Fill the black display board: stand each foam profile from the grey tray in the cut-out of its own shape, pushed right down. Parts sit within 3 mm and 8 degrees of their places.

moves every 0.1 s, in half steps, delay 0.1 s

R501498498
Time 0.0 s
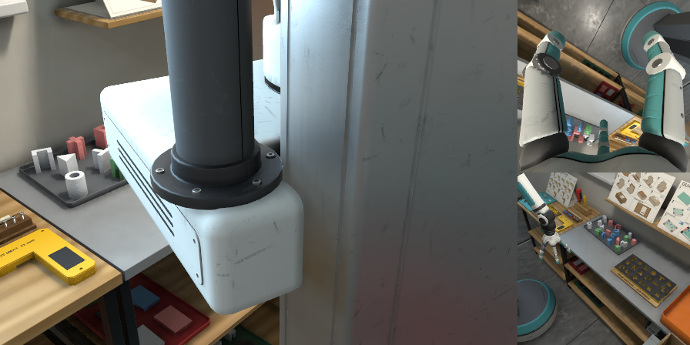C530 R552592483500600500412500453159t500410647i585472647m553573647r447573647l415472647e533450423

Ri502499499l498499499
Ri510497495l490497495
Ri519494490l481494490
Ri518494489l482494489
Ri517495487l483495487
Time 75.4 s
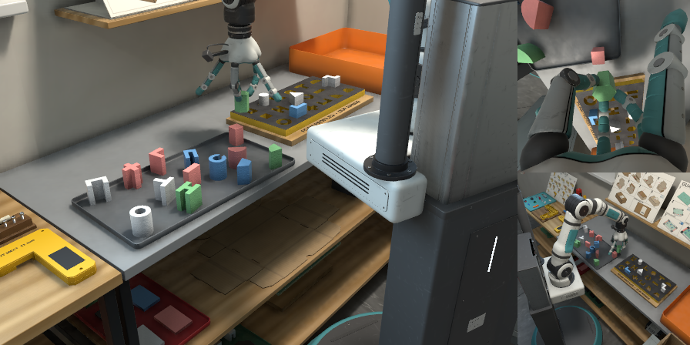C530 R491629587499600500528500596033t500476646i605466636m514520647r486519647l394466635e553511527

R566498609501496498500
R568498609501496498500
R567500611503496499500
R566500610503496499500t500501500i504499497m498499499
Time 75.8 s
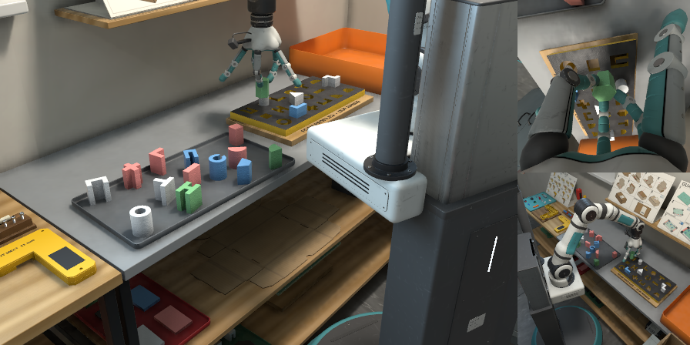C530 R503629609500600500525500597033t500476646i605466636m514520647r486519647l394466635e554514536

R566502610502496501500
R565506608502496501500
R561510598
R552512585503498499500
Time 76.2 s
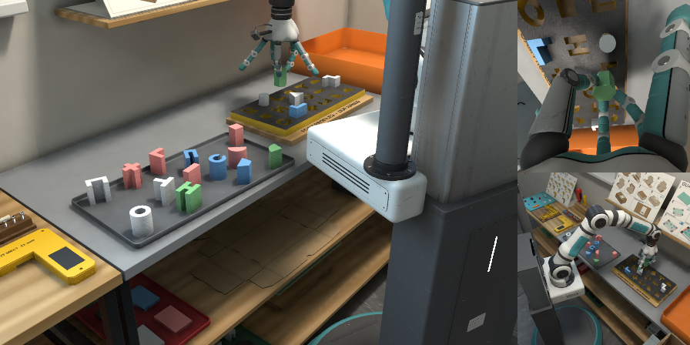C530 R518631636499600500522500598032t500475647i608465633m514520646r486519647l394466635e557524552

R538508561503498499500m499499500
R524504536t500502499
R511500517
R504500505
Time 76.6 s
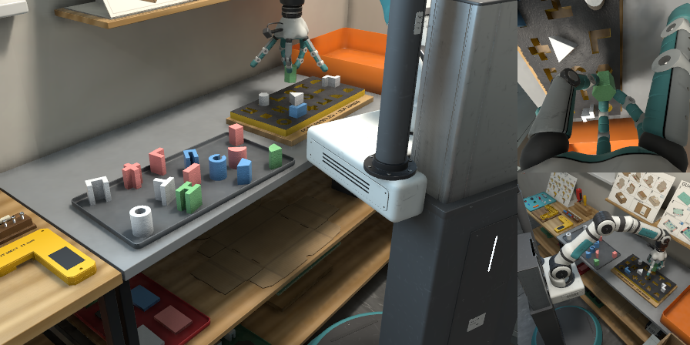C530 R524632646499600500521500598032t500476646i609465633m514520647r486519647l394466635e558528558

hold
hold
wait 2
R499498497
hold
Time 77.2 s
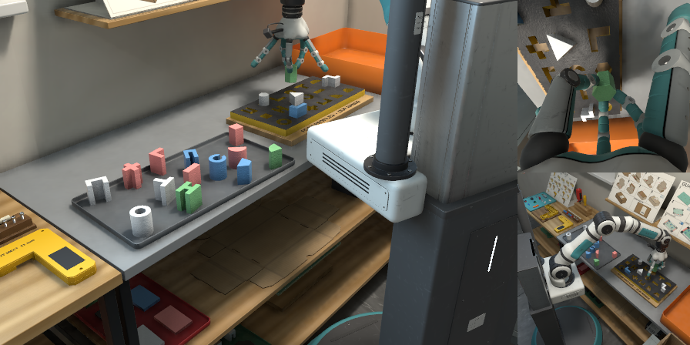C530 R524633646500600501521499598032t500476646i609465633m514520647r486519647l394466635e558528558

hold
hold
R504502497501498507500
R505508498502496513500
R510514499502498517500
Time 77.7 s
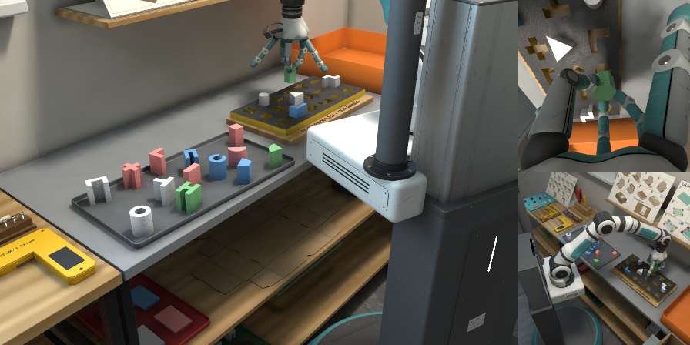C530 R523633645497600501520499598032t500476646i609465633m514520647r486519647l394466635e559528558

R510520499505500521500
R508522498506500519500
R506520497503500515500
R504518497
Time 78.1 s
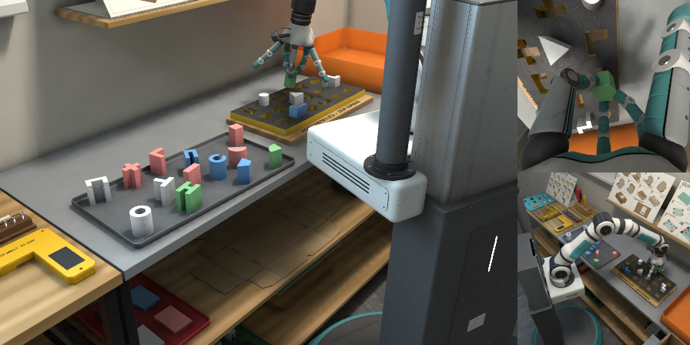C530 R524637645484599504520499598032t500476646i609465633m514520647r486519647l394466635e563526558

R505514498
R505510498
R508508498
R509506496
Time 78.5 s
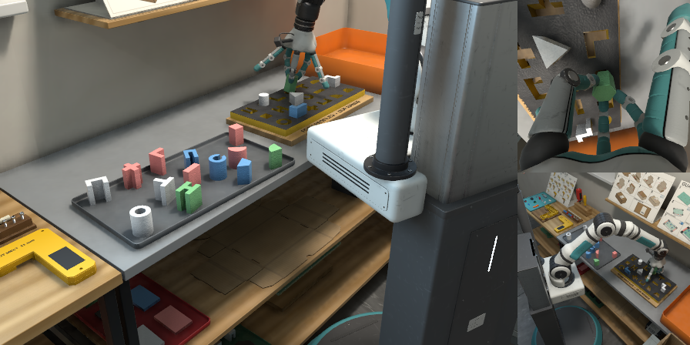C530 R525641645481598504520500598032t500476646i609465633m514520647r486519647l394466635e563527559

R509504496m500498499
R506502497
R503504499
R497506501499500493500
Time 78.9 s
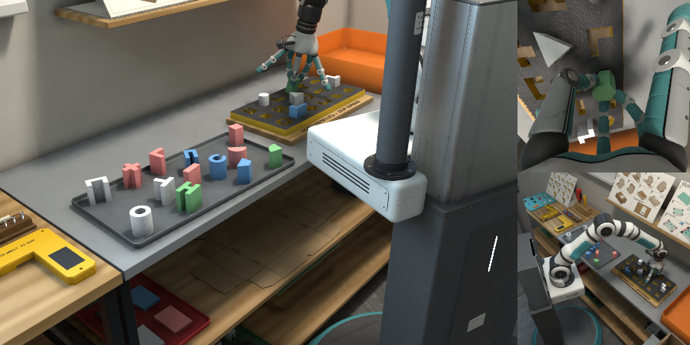C530 R526642645481598504520500598032t500476646i609465633m514519646r486519647l394466635e564527559

R490506501497500485500
R486510501495500479500
R486512501494500477500
R490514501498500483500
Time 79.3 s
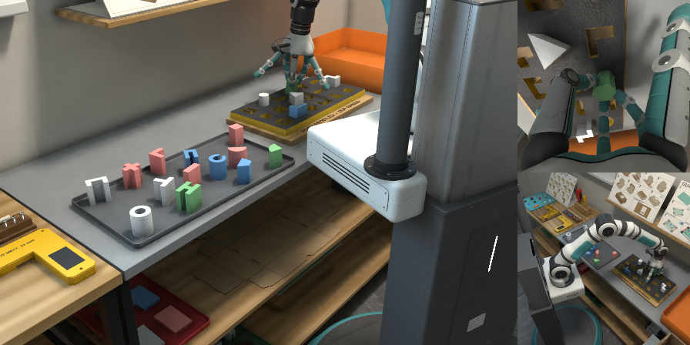C530 R525644645490600502519500598032t500476646i609465633m514519646r487519647l394466635e560530561

R496510500499500493500
R501504498499500497500
hold
hold
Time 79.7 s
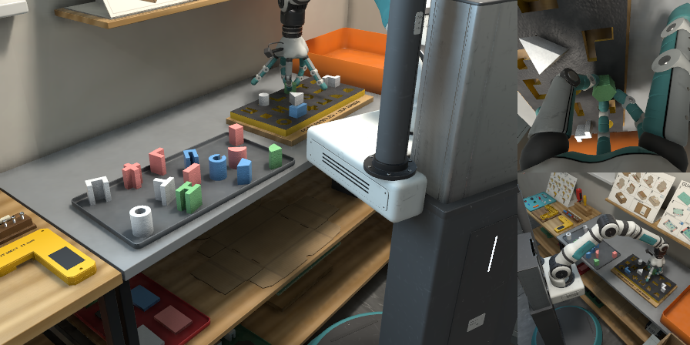C530 R523647646499600500519500598032t500476646i609465633m514519646r487519647l394466635e557533563

Rt500501500m499500500l499500499
Rt500499500m499500500r500500501l499500500
Rm500501500r500501500
Rt500499500m501501500r499501500
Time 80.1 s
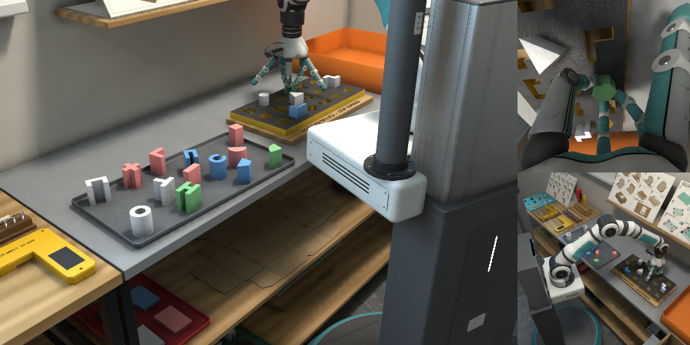C530 R523647645499600500519500598033t500475646i609465633m514519646r487519647l394466636e557533563

Rt500499500l500499500
Rt500498500m502501500r499501500l502500502
Rt500496500m503503500r497503500l501500501
Rm502503500l499500500
Ri502499498r497504500l496499497
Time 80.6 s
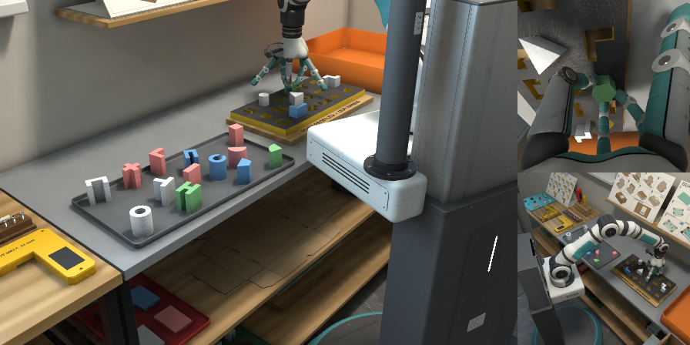C530 R523647645499600500519500598039t500471646i609465633m517521646r485521647l395466636e557533563

Ri503499497l495499496
R503490499i503499497m500501500l495499496
R503476499i503499497m500501500l496499496
R496466491500502500500i504499496l497499497
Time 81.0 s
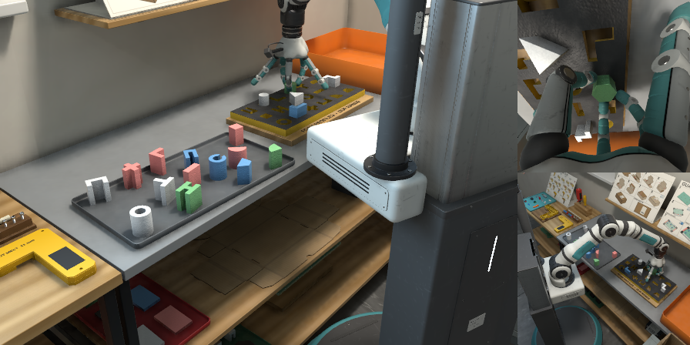C530 R524646645499600500519500598044t500470646i609465633m517523646r482524647l390465632e557533562

R487464477500506500500
R475472453500512500500l496499496
R461480429500518500500i502499498
R451488410500522500500
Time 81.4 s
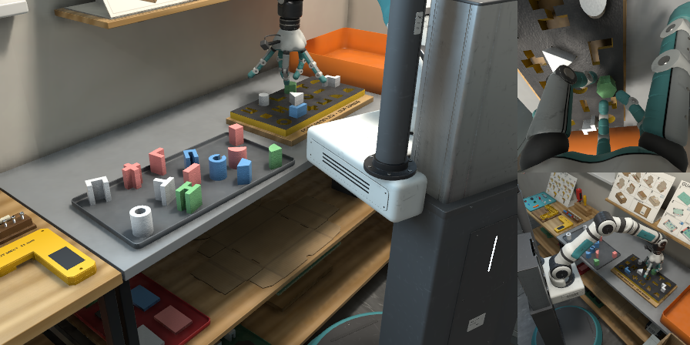C530 R520640640499600501524500597044t500470646i610465632m517524646r482524647l390465632e557528557

R442494401500526500500l496498496
R442496396498528499500i504499496
R442498396497528501500l498499497
R442500396499528502500l500500499
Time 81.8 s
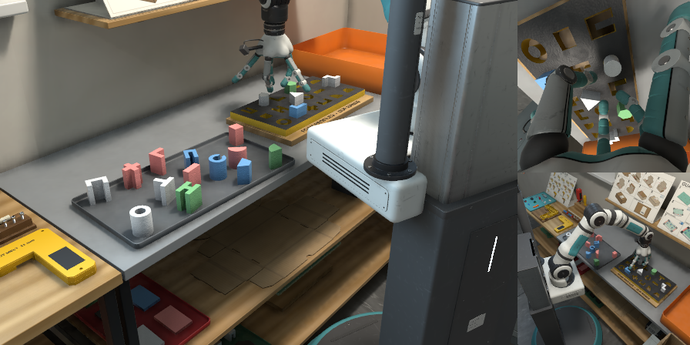C530 R507638616500600501545499589044t500470646i610465632m517524646r482524647l387463629e553518542

R442500396497526501500i502499498
R442502396497526501500
R442506396498528499500l498499498
R447510404500526500500i504499496l498499498
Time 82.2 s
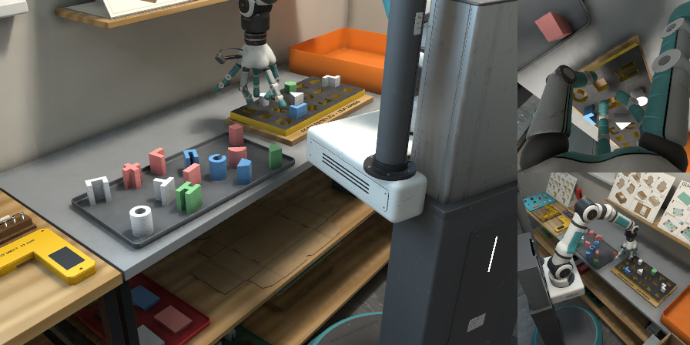C530 R495639596500600500560500580044t500470646i610465632m517524646r482524647l391465633e550515534

R452512415499522502500
R465510434499518502500l496499496
R476508455499512502500
R488504475497506501500
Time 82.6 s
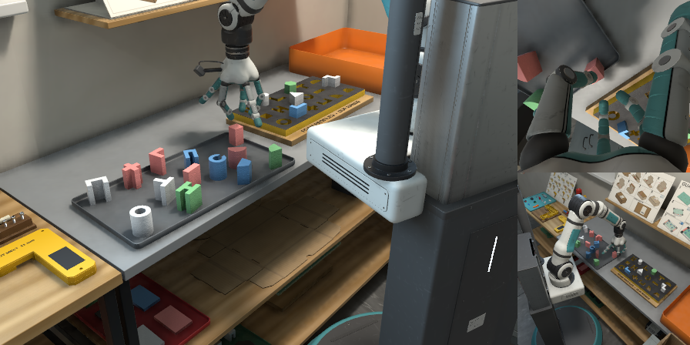C530 R485642577500600501573499568044t500470646i610465632m517524646r482524647l391464633e547514527

R497502489l498499498
hold
hold
Rl496499496
hold
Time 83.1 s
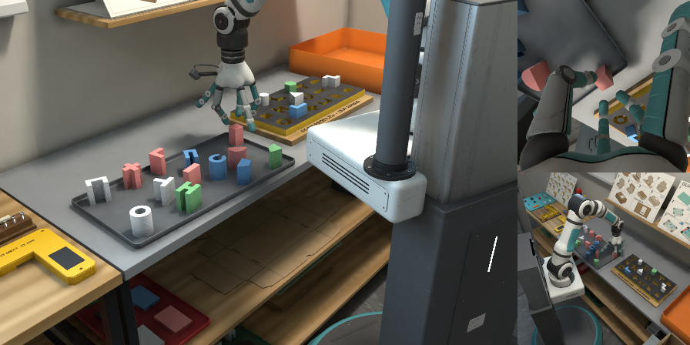C530 R483643573500600500575500566044t500470646i610465632m517524646r482524647l391464633e546514527

hold
R504498500
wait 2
Ri504498496
hold
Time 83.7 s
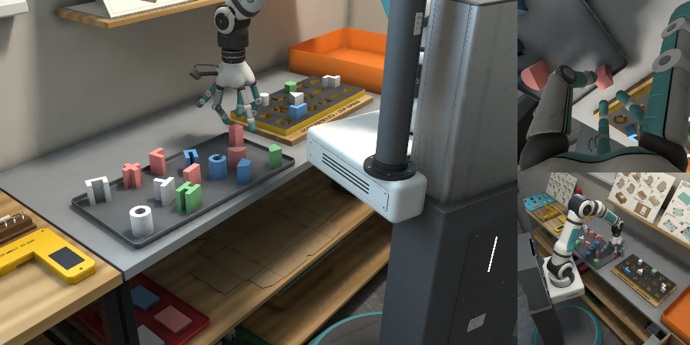C530 R483643574500600500575500566044t500470646i610465632m517524646r482524647l391464633e546514527

Ri503499497
R502504501i500500499
R502514501
R503522499i502499498
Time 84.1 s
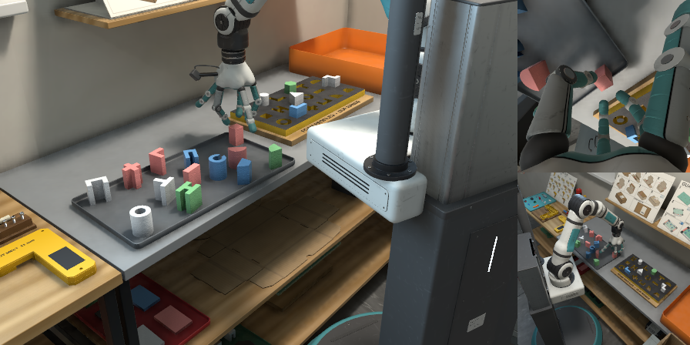C530 R483644574500600500575500566044t500470646i611464631m517524646r482524647l391464633e545514527

R503526499
R503524499
R503518499i501500499
R503506499502502501500
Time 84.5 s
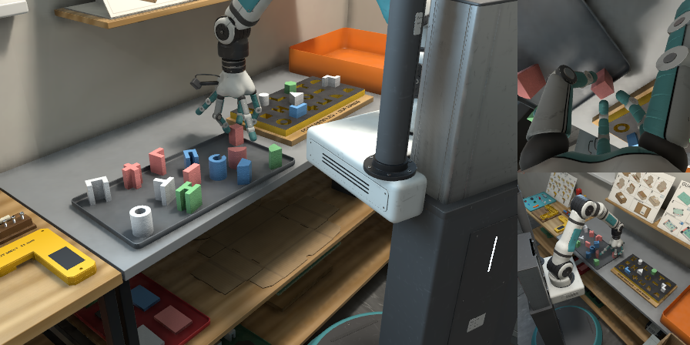C530 R483649574500600500575500566044t500470646i614463628m517524646r482524647l391464633e543516529

R503500499
hold
hold
Rt500503500m498498500r503496499
Rt500505500m497496500r504495499
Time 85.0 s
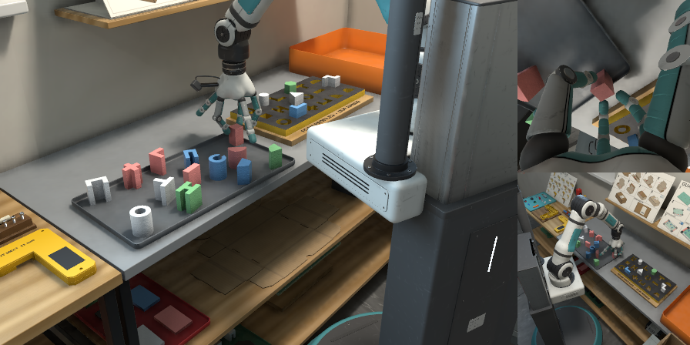C530 R483650574500600500576500565044t500470646i613463629m517524646r482524647l391464633e542517529

Rr503495500
Rt500505500m497496500r503496500
Rt500505500m497496500r503496500
Rt500505500m497496500r503496500
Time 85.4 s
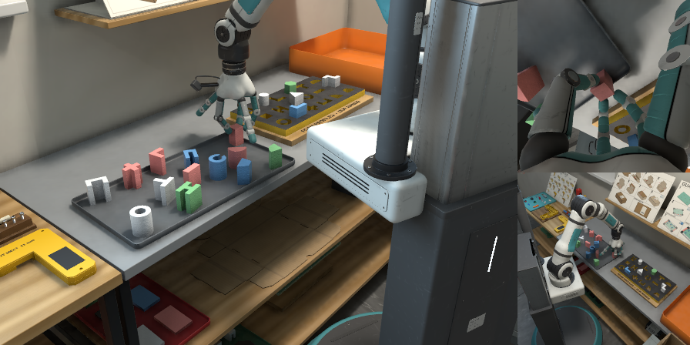C530 R483650574500600500576500565031t500477647i613463629m514519647r487519647l391464633e542517529

Rt500501500m500499500r501499500
Rt500502499i497501502m499498499r501498499l498499498
R503494499t500502498i496501503l499500499
R503484499t500504499i495502504m498497499r502497499
R503466499t500504499l499500499
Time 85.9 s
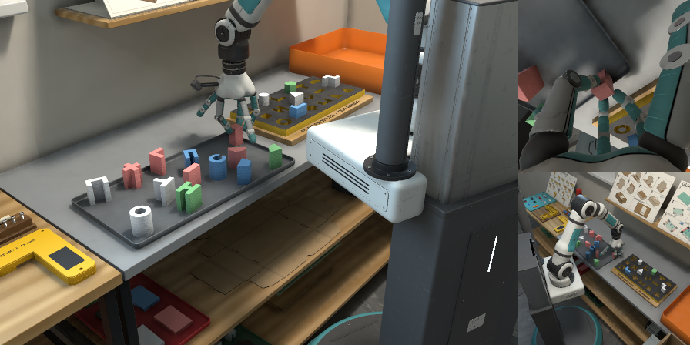C530 R483650574500600500576500565029t500477647i610464631m513518647r487518647l392465633e543517529

R503450499
R503442499i498500502l498499498
R501438498
R501446498
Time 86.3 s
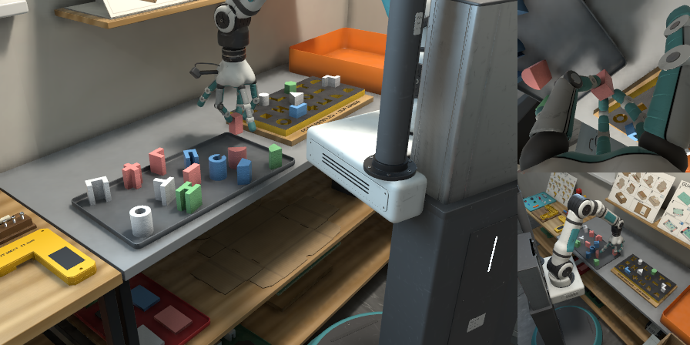C530 R483640574500600500576500565028t500478647i607465634m513518647r487517647l394465635e547513526

R503462499
R502478501
hold
hold
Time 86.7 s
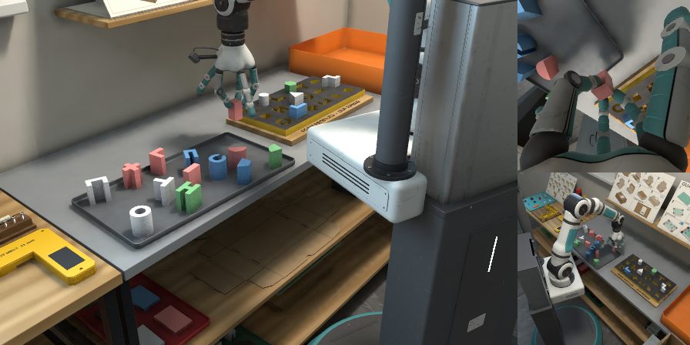C530 R483632574500600500576500565027t500479647i606465635m513517647r487517647l394465635e551511523

hold
R514494512500496500500
R528488529500494500500
R548486553500492500500
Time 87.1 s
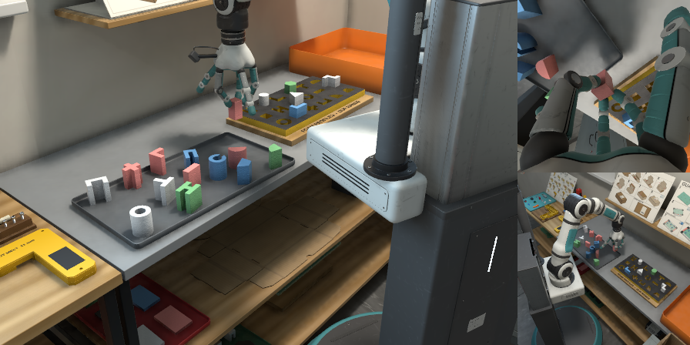C530 R484631575500600500575500566027t500479647i606465635m513517647r488517647l394465635e551511523

R565488574501490498500
R571498584501488498500
R568510580500486500500
R552514560500490500500
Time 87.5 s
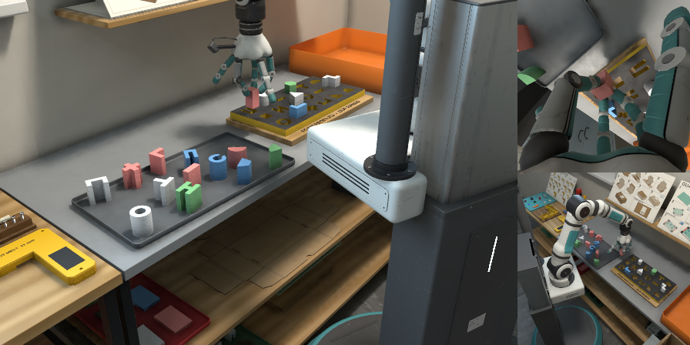C530 R496630590500600500570500572027t500479647i606465635m513517647r488517647l394465635e555511528

R533512536501494498500
R517506516
hold
hold
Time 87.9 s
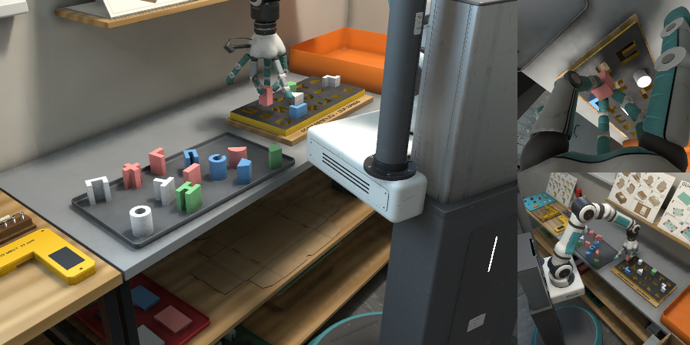C530 R504632600501600500566499575027t500479647i606465635m513517647r488517647l394465635e556513533

hold
R502502501496500500500
R501508503489498499500t500502499m498499499r502498498
R500516504485498499500
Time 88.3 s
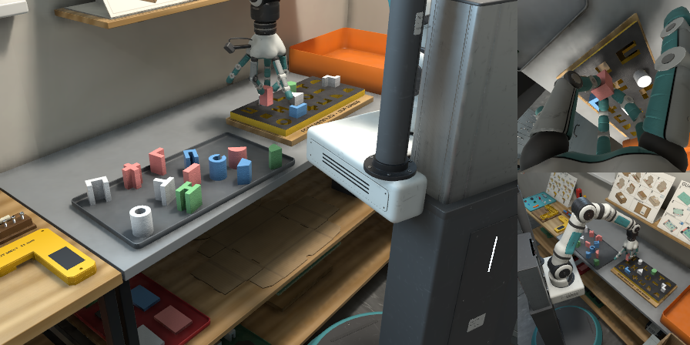C530 R504633600501600499566500576027t500479647i606465635m513517647r488517647l394465635e555513534

R501520507480500499500
R502520505479500500500
R503520504484500500500
R504518502
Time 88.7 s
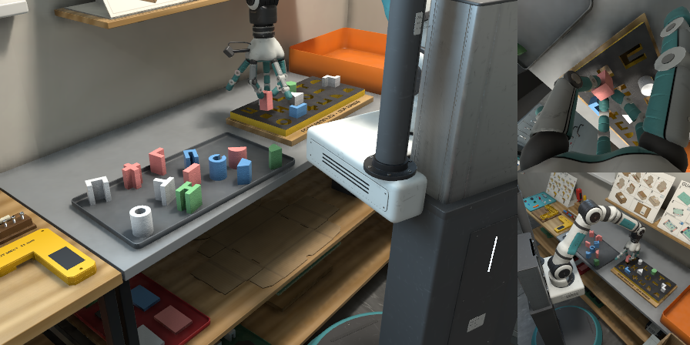C530 R503637601502599485565510575026t500479647i606465635m511517646r488517646l394465635e552518541

R504514502
R503510504
R502510505
R501506507m500499500r500497500
